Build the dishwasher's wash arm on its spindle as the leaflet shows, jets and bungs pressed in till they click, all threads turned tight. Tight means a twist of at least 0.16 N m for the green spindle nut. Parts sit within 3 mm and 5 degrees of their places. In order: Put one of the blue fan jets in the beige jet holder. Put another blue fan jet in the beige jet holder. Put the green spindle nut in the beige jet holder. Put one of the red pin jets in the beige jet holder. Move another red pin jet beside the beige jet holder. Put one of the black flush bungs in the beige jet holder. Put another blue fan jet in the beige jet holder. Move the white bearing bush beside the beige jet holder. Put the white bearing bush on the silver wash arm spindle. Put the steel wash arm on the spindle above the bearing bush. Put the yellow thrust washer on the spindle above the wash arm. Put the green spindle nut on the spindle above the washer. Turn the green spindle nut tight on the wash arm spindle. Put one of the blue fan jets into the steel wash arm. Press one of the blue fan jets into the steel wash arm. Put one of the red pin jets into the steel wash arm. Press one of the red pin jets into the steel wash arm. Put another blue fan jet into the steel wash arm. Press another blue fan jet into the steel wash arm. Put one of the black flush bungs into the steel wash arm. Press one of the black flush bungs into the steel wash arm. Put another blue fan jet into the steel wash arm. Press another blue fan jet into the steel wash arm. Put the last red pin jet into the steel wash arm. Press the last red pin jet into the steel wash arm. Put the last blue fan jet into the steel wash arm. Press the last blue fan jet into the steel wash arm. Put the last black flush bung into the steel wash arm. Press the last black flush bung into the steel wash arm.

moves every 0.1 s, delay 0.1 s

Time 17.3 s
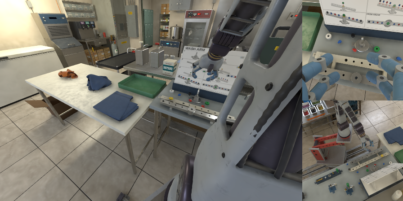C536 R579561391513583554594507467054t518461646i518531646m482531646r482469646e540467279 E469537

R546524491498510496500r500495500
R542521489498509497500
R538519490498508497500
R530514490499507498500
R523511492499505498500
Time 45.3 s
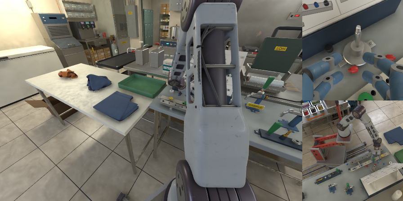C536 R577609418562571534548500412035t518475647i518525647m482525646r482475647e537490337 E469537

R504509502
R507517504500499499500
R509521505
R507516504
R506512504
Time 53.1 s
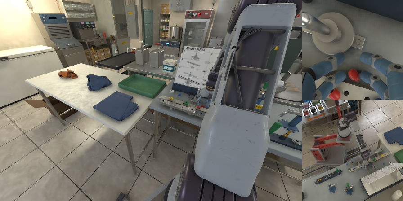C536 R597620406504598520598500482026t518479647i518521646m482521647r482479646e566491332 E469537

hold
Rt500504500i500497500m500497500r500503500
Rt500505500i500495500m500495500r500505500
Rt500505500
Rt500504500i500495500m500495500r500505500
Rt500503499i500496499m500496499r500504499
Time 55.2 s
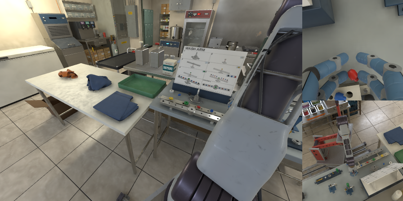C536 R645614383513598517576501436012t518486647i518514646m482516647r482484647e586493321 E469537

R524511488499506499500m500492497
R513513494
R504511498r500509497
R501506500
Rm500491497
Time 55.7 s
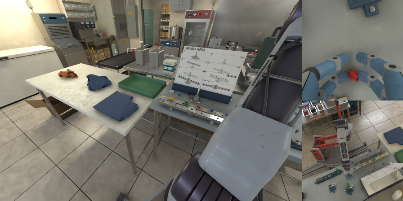C536 R654619379515598515572500430012t518486647i518514646m482516647r482484647e591497321 E469537

hold
Rr500510496
Rm500490497
Rt500496500i500504500m500494497r500506496
Rt500493500i500507500m500498497r500502497
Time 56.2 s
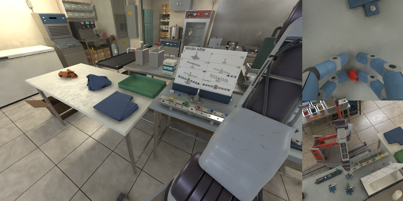C536 R654620379515598515572500430012t518486647i518514646m482516647r482485647e591497321 E469537

Rt500490500i500510500m500503497r500497497
Rt500492500i500508500m500505498r500495498
Rm500506499r500494499
Ri500503500m500506501r500494501
R499495500t500502500i500499500m500503502r500497502
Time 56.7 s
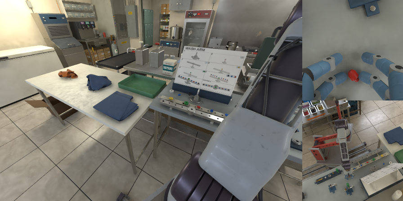C536 R654620379515598515572500430033t518475647i518524647m482521644r482479644e591497321 E469537

R499486500t500502500r500499502
R496475501500497499500
R493467504501491498500r500500501
R488459508500484495500
R484453512499477493500
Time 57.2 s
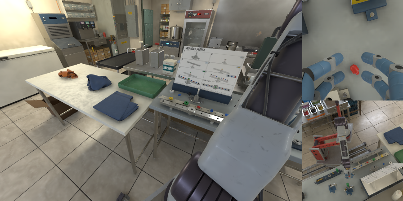C536 R652609380516597517577499436030t518477647i518523646m482523646r482477646e585490317 E469537

R481450515499472492500
R481449515498469491500
R477452516497466491500
R474458518496465491500
R471470522495464492500
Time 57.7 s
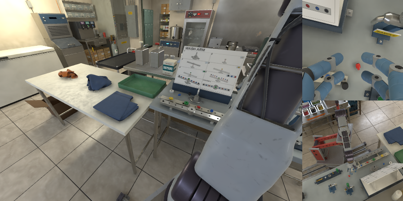C536 R642584388520595524597483485030t518477647i518523646m482523646r482477647e571481310 E469537

R468481524494464493500
R466491526493464494500
R465497526492464495500
R465501526492464495500
R466501525493464495500
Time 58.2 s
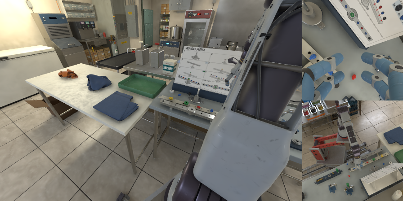C536 R624577401515596524584475548030t518477647i518523646m482523646r482477647e565480314 E469537

R466501524493464495500
R467502523493464495500
R467501523494464495500
R468501523494464496500
R468501524494464496500
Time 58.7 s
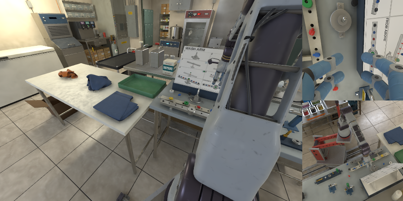C536 R607577413510597521535477591030t518477647i518523646m482523646r482477647e561483322 E469537

R469502524495463495500
R468503523495463495500
R469506524495463496500
R471514524494464497500
R474525522493464498500
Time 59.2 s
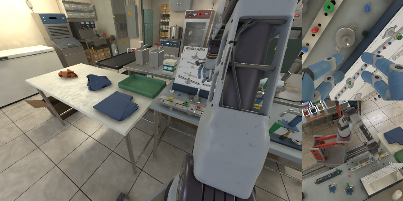C536 R591579425505599516470487594030t518477647i518523646m482523646r482477647e557488332 E469537

R478537520492465499500
R482546517491466500500
R486548514491470501500
R489544511492475501500
R491535509494482501500
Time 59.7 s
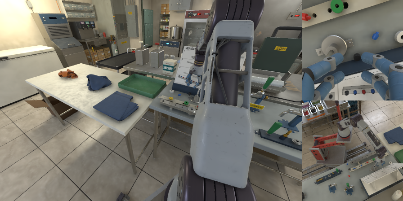C536 R581599433500600502422499563030t518477647i518523646m482523646r482477647e558504349 E469537

R493527508496488501500
R496517505498493501500
R498508502
R499502500500499500500
hold
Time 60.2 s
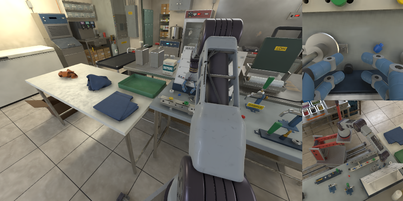C536 R578609436498600496413500549030t518477647i518523646m482523646r482477647e558510354 E469537

hold
R503509500
R506517501500500501500
R507521501499500501500
R506517500
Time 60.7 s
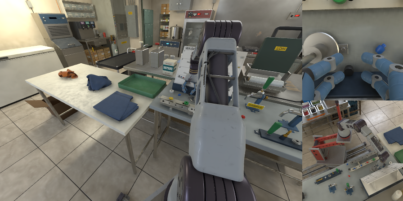C536 R580614436498600496413500549030t518477647i518523646m482523646r482477647e559513355 E469537

R504513500
R503507500t500502500i500499500m500499500r500502500
R501504500t500505500i500495500m500496500r500505500
hold
Rt500505500i500495500m500496500r500505500
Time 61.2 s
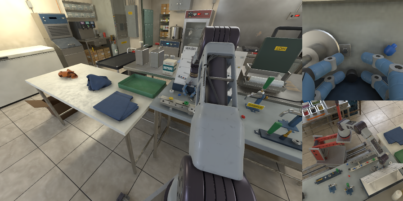C536 R581619436498600496413500549025t518480647i518521647m482521646r482479647e560515357 E469537

Ri500496500m500496500r500504500
Rt500501500i500499500m500499500r500501500
Rt500503499i500495498m500496499r500505498
Rt500505498i500493497m500493497r500508497
R500499500r500508497
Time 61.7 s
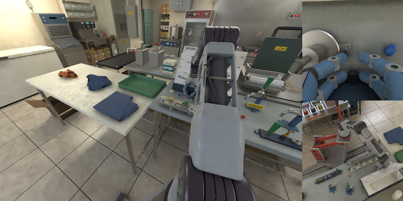C536 R581619436498600496413500549015t518485646i518515646m482518646r482483646e560515357 E469537

R497491499t500504499i500495499m500492498r500508498
R493483498500502500500
R482479496501509499500t500501500
R471480494501517499500t500495502i500506503m500498501r500501501
R459484491501526499500t500495502m500497500r500501500
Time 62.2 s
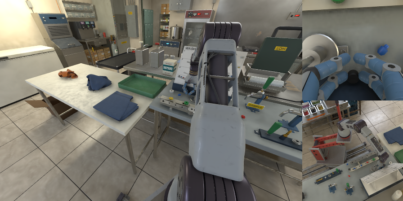C536 R576612435498600497417500556004t518489645i518509644m482518646r482484646e556508353 E469537

R454490490501532499500i500506502m500497500
R453495491501536499500m500496499r500503499
R457498492501537500500m500496499
R461500493501537501500m500495499r500504499
R463500494501537501500
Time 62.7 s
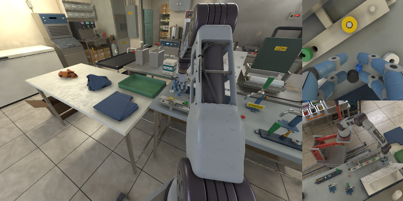C536 R554609430499600499463501593015t518485647i518516647m482518647r482482647e544500348 E469537

R465500495501538501500m500495499r500505499
R465500495502538501500m500495499
R467500494502537501500r500506498
R467499494502537502500m500494498
R466500494502537503500
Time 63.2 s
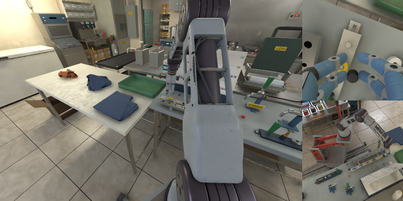C536 R536608427499600503528498596015t518485647i518516647m482517648r482483647e536496344 E469537

R465501492502537503500r500506498
R463504491501536503500r500507498
R462509490500534503500m500493498
R467516492499527502500r500507497
R475521493498518501500m500493497r500508497
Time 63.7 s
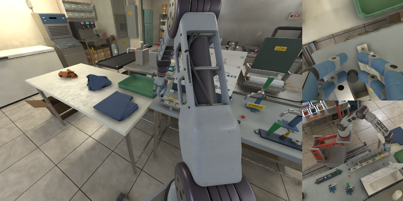C536 R517611423498600505579499561015t518485647i518516647m482517647r482483647e527495342 E469537

R486521496499509501500
R494516498m500492497
R499509499r500508497
R500504500500500500500
Rr500509497
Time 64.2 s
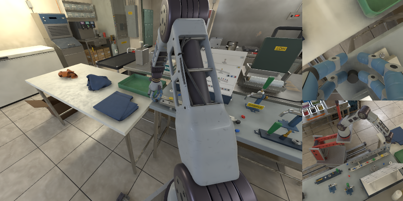C536 R512619422498600504586500551015t518485647i518516647m482517647r482483647e525498345 E469537

hold
Rm500491497
Rt500498500i500502500m500493497r500507497
Rt500494500i500505500m500497498r500503498
Rt500491500i500509500m500502498r500498498
R500500500t500490500i500510500m500506498r500494498
Rm500507499r500493499
Rt500497500m500508501r500493501
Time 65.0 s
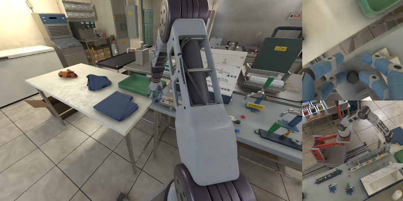C536 R512619422498600504586500551034t518475647i518524647m482520645r482480645e525498345 E469537

Rr500494502
Rm500504502
R500498500
R501490500
R503481501501501501500
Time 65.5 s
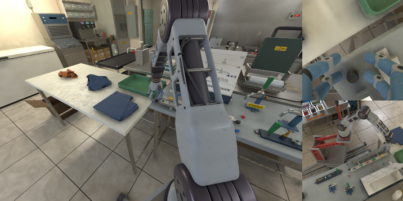C536 R512618421498600504586500551038t518473647i518527647m482527647r482473646e525497344 E469537

R510475503506508507500
R518475504512516513500t500502500i500498500m500498500r500501500
R526478506516522516500t500505500i500495500m500495500r500505500
R529485507518526516500t500505500m500495500
R530491508518529513500t500501500i500499500m500499500r500501500
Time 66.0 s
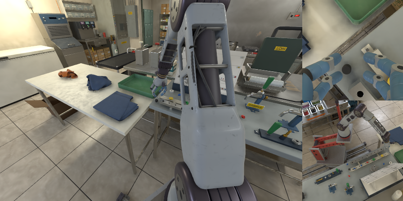C536 R520607424484596524595509530033t518476647i518524647m482525647r482475646e535487334 E469537

R529494507518530510500t500504499i500494499m500494499r500505499
R527497506517530505500t500501500i500499500m500498500r500501500
R526498506515529501500t500503499i500496499m500496499r500504499
R522499506513528497500t500499500i500501500m500501500r500500501
R520500506510527495500m500501500
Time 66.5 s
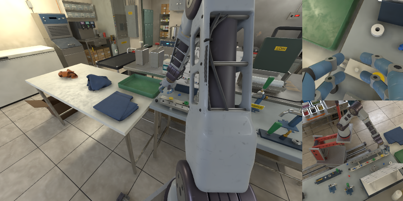C536 R535604429496582557597517483025t518479646i518520646m482520646r482479646e536484328 E469537

R519499506508527493500
R521500508506530491500
R521501509505534490500
R522503511502536490500
R523504512500536491500
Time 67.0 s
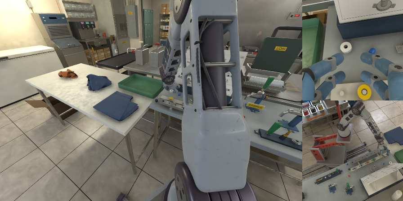C536 R547604433539572557577509436027t518478646i518521646m482521646r482479647e529489335 E469537

R523507512498533494500
R521509511497530497500
R518510510497524499500
R513510508498517500500
R507505505499509501500
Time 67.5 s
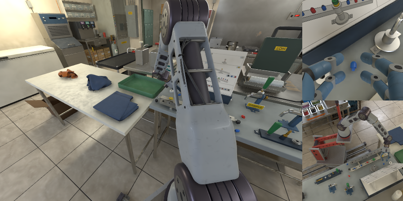C536 R559608437566570526536501407027t518478646i518521646m482521646r482479647e527503350 E469537

R502502502
hold
hold
R505508502500499499500
R509517504500498499500
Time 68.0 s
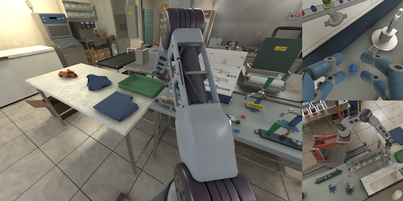C536 R560609437567571522531500405027t518478646i518521646m482521646r482479647e527504351 E469537

R511521505
R509517504
R506512502
R503507501t500501500i500499500m500499500r500503499
Rt500504500i500496500m500496500r500506499
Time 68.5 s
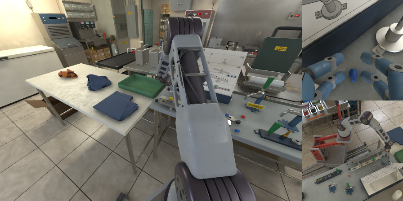C536 R565617439567571523532500405027t518478646i518521646m482521646r482479647e529509355 E469537

hold
R500500500t500504500i500496500m500496500r500505500
Rt500504500i500496500m500496500
Rt500502500i500499500m500499500r500499500
Rt500503499i500495498m500495498r500505498
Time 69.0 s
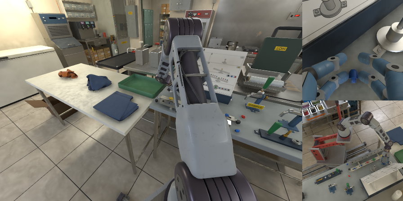C536 R565618439567571523533500405016t518484646i518516646m482516646r482485646e529509355 E469537

Rt500504498i500493497m500492497r500508497
Rt500505499i500492498r500509498
Rt500503499i500495499m500493498
Rm500493498r500507498
hold
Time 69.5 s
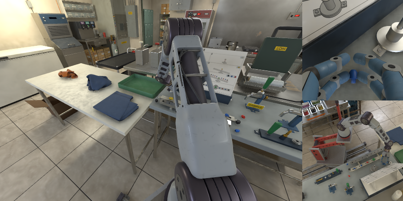C536 R565618439567571523533500405004t518489645i518509644m482515646r482487646e529509355 E469537

R500499499
R498493497
R496486492500498499500
R493483482500491498500
R492486471500482497500
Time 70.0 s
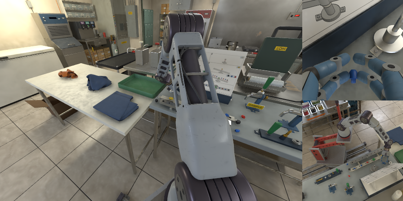C536 R563613436567570526537500407004t518489644i518508644m482515646r482487646e528504351 E469537

R491490463500475499500
R492494460500472501500
R493500461498477503500
R494506468497484504500
R496511481
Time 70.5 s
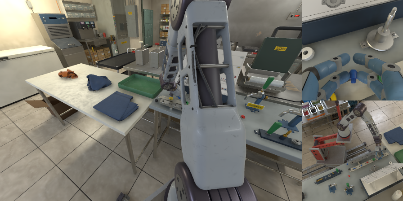C536 R559611418550571549570500429004t518489644i518508644m482515646r482487646e532488334 E469537

R499512491499497501500
R499509499
R500503500500500500500
R500500500
hold
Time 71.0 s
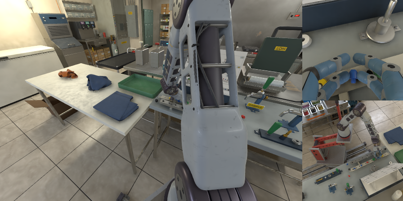C536 R558615416548572550572500431004t518489644i518508644m482515646r482487646e532488335 E469537

hold
Rt500497501i500504501m500497499r500502499
Rt500491502i500510502m500504500r500495500
Rt500488502i500515503m500509501r500490500
Rm500509500r500489500
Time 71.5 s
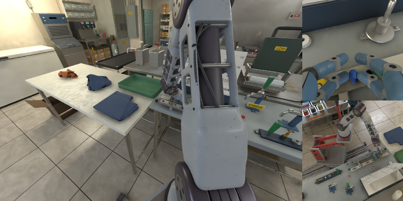C536 R558615415548572550572500431019t518481646i518516645m482518646r482483646e532488335 E469537

Rr500492500
Rt500498500m500503500
Rr500499500
R500499500t500498500i500502500m500502501r500499501
R499492499t500495500i500506500m500505500r500495500
R497483500t500493500i500507500m500507500r500494500
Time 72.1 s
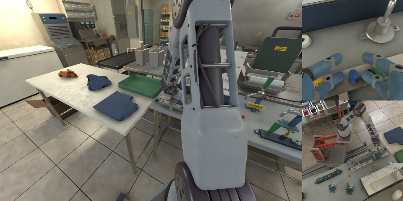C536 R558614415548572550572500431033t518475646i518524647m482525647r482475647e532488334 E469537

R494476507502499499500i500506500
R492475518504497499500
R490481532504495498500m500501500
R488489544504493498500
R486497550504493497500
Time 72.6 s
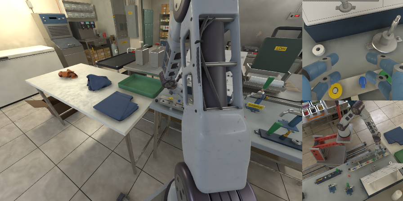C536 R555604425547569556575502434046t518469646i518531647m482531646r482470646e530487333 E469537

R486501549503493497500
R488506544502494497500
R491509536502495498500
R493512526501496498500
R495512518
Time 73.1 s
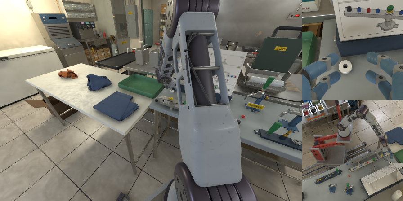C536 R549606447544564563582501442046t518469646i518531647m482531646r482470646e528497344 E469537

R497509509
R499503503500499500500
R500500500
hold
hold
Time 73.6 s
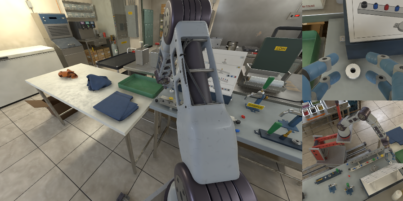C536 R548609451543564563583500444046t518469646i518531647m482531646r482470646e528499347 E469537

R501500501498501501500
R502501502496501503500
R502501503495500504500
R502501502495499504500
hold
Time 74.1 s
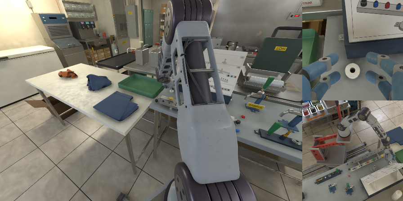C536 R548609451541569560583500444046t518469646i518531647m482531646r482470646e529499347 E469537

hold
hold
R502508504
R504517508
R505521509
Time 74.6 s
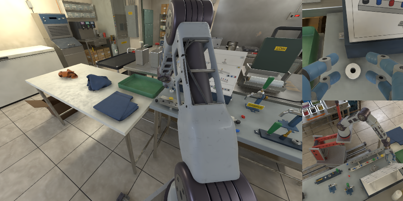C536 R549613453539571559583500444046t518469646i518531647m482531646r482470646e530501349 E469537

R505516507
R504512505
R502508503
hold
R500500501
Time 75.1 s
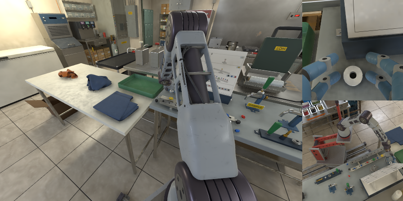C536 R550618455539571559583500444046t518469646i518531647m482531646r482470646e530506353 E469537

Rt500501500i500498500m500499500r500501500
Rt500505500i500495500m500495500r500505500
hold
Rt500505500i500495500m500495500
Rt500505500i500495500m500495500r500504500
Rm500496500r500504500
Rt500503499i500495499m500496499r500504499
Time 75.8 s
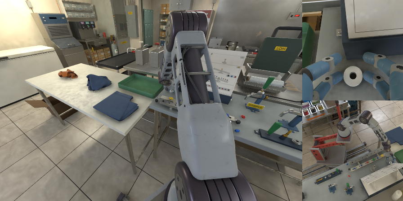C536 R550618455539571559583500444032t518476646i518524647m482525646r482475646e530506353 E469537

Rt500504499i500492498m500492498r500508498
R500499499
R500492497t500504499i500494498m500491498r500509498
R502484493m500491498r500509498
R508478486500500499500t500497501i500506501m500498500r500502500
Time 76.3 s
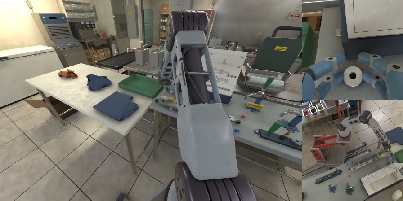C536 R551616455539571559583500444019t518481645i518516645m482524646r482476646e531503351 E469537

R515477478500499497500i500507502m500497500
R522475471501498496500r500503500
R527477466501498495500m500496500r500504500
R532482461500498494500m500495499
R533488459499498494500
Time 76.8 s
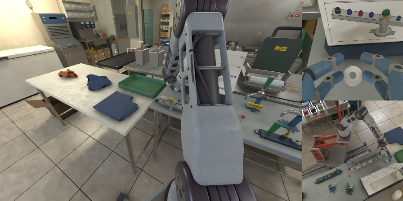C536 R560604441542567561584496446028t518478646i518522646m482525647r482476647e536491338 E469537

R535493458499497494500m500494499r500505499
R535497458499497495500r500506499
R535500457499497496500m500494499
R535501457499497496500
R536501457499497497500m500493498r500507498
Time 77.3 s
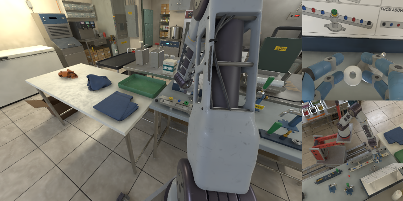C536 R578602419544564562586488451028t518478646i518522646m482524647r482476647e545482326 E469537

R536500458499497498500
R536500458500498500500m500492498r500508498
R536501458500498501500
R536500458501499501500
R536500458501500502500m500491497
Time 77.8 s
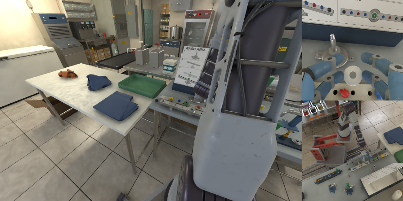C536 R597602397542564564589487455028t518478646i518522646m482524647r482476647e555478314 E469537

R536500458501501502500r500509497
R537500458500502502500
R537501458500503503500m500491497
R537503458500504504500m500490497r500509497
R536507459500504504500r500510497
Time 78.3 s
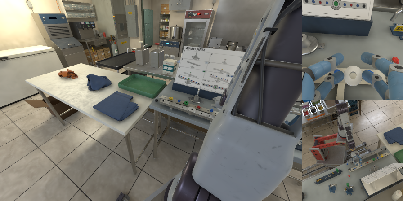C536 R615602376541565564588492453028t518478646i518522646m482524647r482477647e565476303 E469537

R535512460499505504500
R533517463499505505500m500489497
R530520467498505505500
R524522474498504505500r500511497
R518522481498503504500m500488496
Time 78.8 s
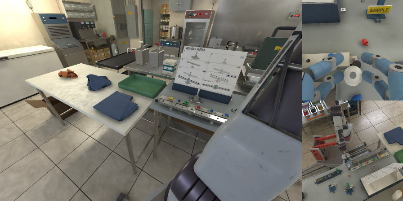C536 R632610357540569560584498446028t518478646i518522646m482524647r482477647e578479299 E469537

R510519489
R504515496
R501509499m500488496r500512497
Rm500487496
hold
